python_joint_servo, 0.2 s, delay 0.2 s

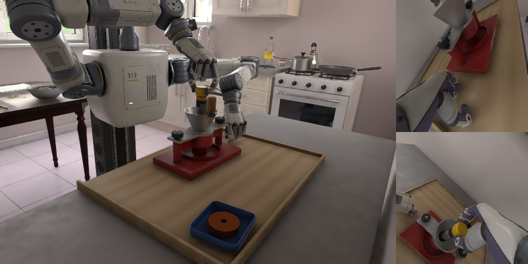R joints 130 31 -96 114 93 -77 70, 462 -29 1060, 0 0 -100, 97 26 0, 29, tips 14 25 124, 25 69 125, 6 69 125, -10 43 56, -22 42 51. L joints 98 66 -102 136 67 -53 37, 425 158 838, 1 -1 -100, -76 65 -1, 24, tips 16 -20 106, 16 -75 107, 6 -44 74, -10 -40 66, -22 -39 60. Torso joints 544. Base. Camera 1004 -589 1210, -66 67 -34, 70 71 3
right.servo_j([2.274, 0.549, -1.668, 1.988, 1.625, -1.336, 1.222])
right.gripper.move(0.029)
right.move_thumb(0.014, 0.025, 0.124)
right.move_index(0.025, 0.069, 0.125)
right.move_middle(0.006, 0.069, 0.125)
right.move_ring(-0.010, 0.043, 0.056)
right.move_little(-0.022, 0.042, 0.051)
left.servo_j([1.715, 1.159, -1.779, 2.373, 1.176, -0.919, 0.648])
left.gripper.move(0.024)
left.move_thumb(0.016, -0.020, 0.106)
left.move_index(0.016, -0.075, 0.107)
left.move_middle(0.006, -0.044, 0.074)
left.move_ring(-0.010, -0.040, 0.066)
left.move_little(-0.022, -0.039, 0.060)
torso.move(0.544)
base.move(0.000, 0.000, 0.000)

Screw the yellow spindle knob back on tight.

right.servo_j([2.233, 0.577, -1.635, 1.977, 1.637, -1.290, 1.067])
right.gripper.move(0.038)
right.move_thumb(0.014, 0.021, 0.124)
right.move_index(0.025, 0.074, 0.125)
right.move_middle(0.006, 0.075, 0.125)
right.move_ring(-0.011, 0.042, 0.057)
left.servo_j([1.713, 1.157, -1.782, 2.370, 1.176, -0.921, 0.647])
left.gripper.move(0.026)
left.move_thumb(0.016, -0.020, 0.107)
left.move_index(0.016, -0.076, 0.109)
left.move_ring(-0.010, -0.041, 0.065)
left.move_little(-0.021, -0.039, 0.060)
